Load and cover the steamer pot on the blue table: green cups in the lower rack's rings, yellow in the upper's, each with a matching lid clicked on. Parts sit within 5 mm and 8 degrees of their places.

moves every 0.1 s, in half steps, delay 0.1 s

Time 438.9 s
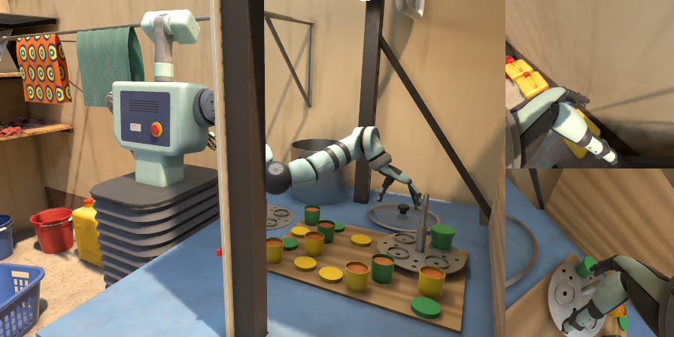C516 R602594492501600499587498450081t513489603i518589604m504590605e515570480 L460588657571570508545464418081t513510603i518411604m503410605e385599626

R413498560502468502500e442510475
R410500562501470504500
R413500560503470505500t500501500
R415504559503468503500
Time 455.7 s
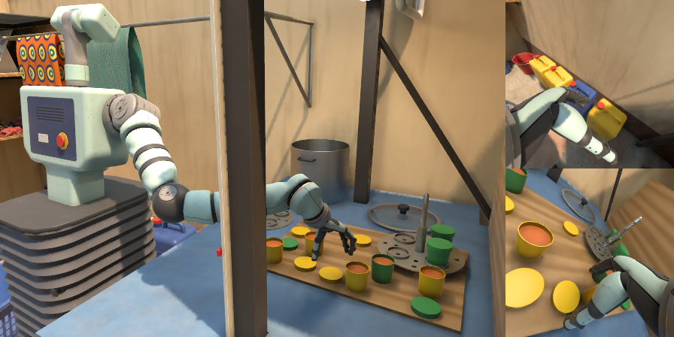C516 R548612449500600500594500534080t513494604i517585605m504587605e454571439 L405588619571570508545464418081t513510603i518411604m503410605e330599588

R498546502t500507500i500495500m500494500
R496532499t500506500i500495500m500494500
R496516501t500505500i500495500m500494500
R498506500t500506500i500495500m500495500
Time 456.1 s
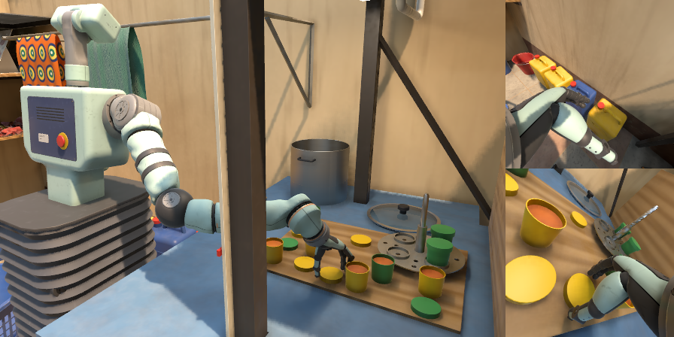C516 R548623449500600500594500534063t513503604i517577605m504580605e454575443 L405588619571570508545464418081t513510603i518411604m503410605e330599588

R498500500t500506500i500495500m500495500
Rt500501500i501500500m500495500
Rm500495500
Rt500505500i500496500m500499500
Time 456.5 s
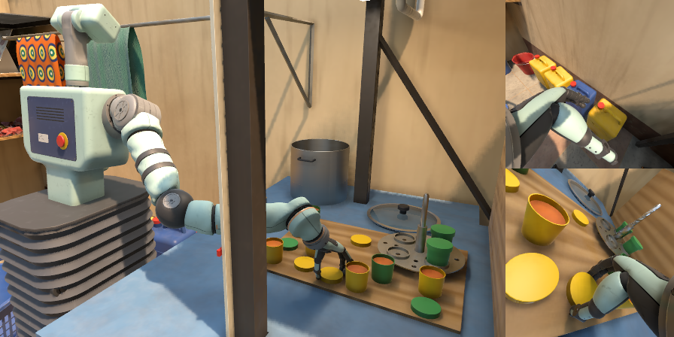C516 R548625449500600500594500534056t512506604i518575605m504575605e455576443 L405588619571570508545464418081t513510603i518411604m503410605e330599588

R498492500t501514499i499491500m500498500
R498474500500502500500t501522498i499487500m500496500
R500450502500506500500t501522498i500487500m500494500
R506428508500512500500i500485499m500492499
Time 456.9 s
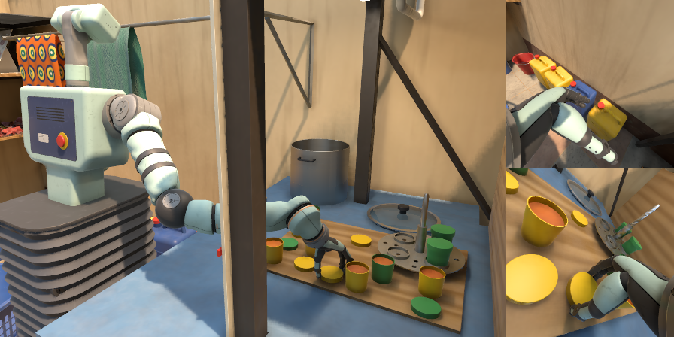C516 R548623449500600500594500533054t513507604i518574605m504574605e454575442 L405588619571570508545464418081t513510603i518411604m503410605e330599588

R513418515500518500500e513476489
R527422527500520500500
R539432529500522500500
R548450507500522498500
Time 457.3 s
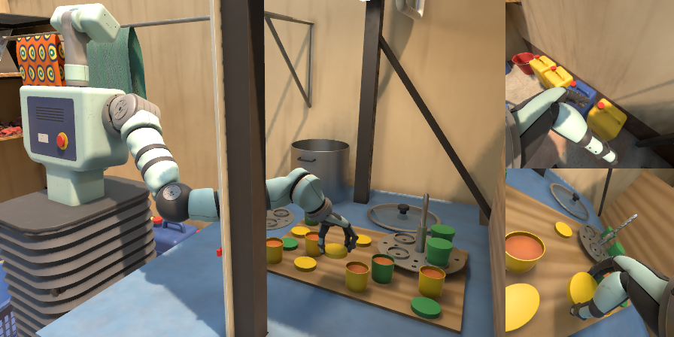C516 R552607452500600500598500521053t512508605i518573605m504574605e457570440 L405588619571569508545464418081t513510603i518411604m503410605e330599588

R549472474500520498500
R532492442500520500500
R509504424500520500500
R496512436498516498500
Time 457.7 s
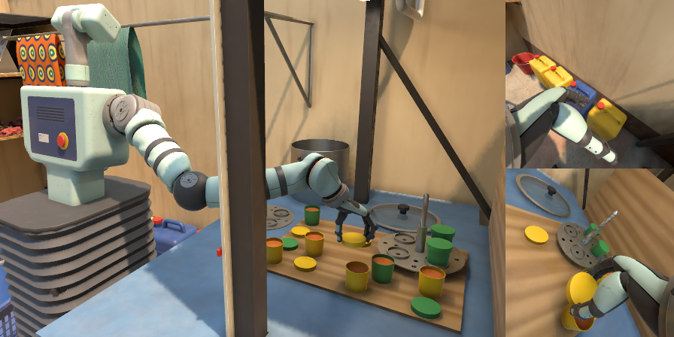C516 R562601448499600500600501505053t512508605i518573605m504573605e466564442 L405588619571570508545464418081t513510603i518411604m503410605e330599588

R491514457498510498500
R493508478498506500500
hold
R498498500
